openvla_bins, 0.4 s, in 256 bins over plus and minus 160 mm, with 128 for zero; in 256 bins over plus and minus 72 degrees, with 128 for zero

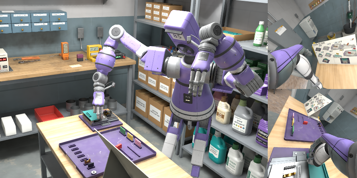R -196 156 1745, -4 94 34, -2 34 -94, 23, tips 16 27 124, 24 64 126, 6 68 125, -10 40 63. L 233 -5 1127, -4 94 35, 39 -31 87, 96, tips 15 12 123, 21 -106 124, 4 -106 125, -13 -107 122. Base. Camera 834, 4 -94 -35

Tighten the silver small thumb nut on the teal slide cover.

128 127 128 130 83 111 0 130 141 123 127 122 125 127 120 125 128 128 125 128 128 128 128 128 128 255 128 128 128 128 128 128 128 128 128 128 128 128 128 128 128
